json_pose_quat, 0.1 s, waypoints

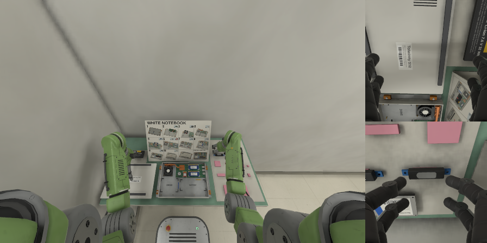R 548 -263 45, 26 1 -97, 0 100 1, 54, tips 18 -35 146, 18 35 146, -18 35 147, -18 -35 147. L 407 304 118, 0 0 -100, 100 0 0, 126, tips 18 74 147, 18 -74 147, -18 -74 147, -18 74 147. Base. Camera 112 0 826, 68 0 -74, 0 -100 0
{"right": {"position": [0.548, -0.263, 0.045], "rotation": [0.129, -0.002, 0.992, 0.003], "gripper": 0.054, "thumb": [0.018, -0.035, 0.146], "index": [0.018, 0.035, 0.146], "middle": [-0.018, 0.035, 0.147], "ring": [-0.018, -0.035, 0.147]}, "left": {"position": [0.407, 0.304, 0.118], "rotation": [0.002, 0.706, 0.708, 0.000], "gripper": 0.126, "thumb": [0.018, 0.074, 0.147], "index": [0.018, -0.074, 0.147], "middle": [-0.018, -0.074, 0.147], "ring": [-0.018, 0.074, 0.147]}, "base": [0.000, 0.000, 0.000]}

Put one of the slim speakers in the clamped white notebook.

{"right": {"position": [0.548, -0.263, 0.036], "rotation": [0.130, -0.007, 0.991, -0.001], "gripper": 0.055, "thumb": [0.018, -0.036, 0.146], "index": [0.018, 0.036, 0.147]}, "left": {"rotation": [0.002, 0.711, 0.703, -0.001]}}
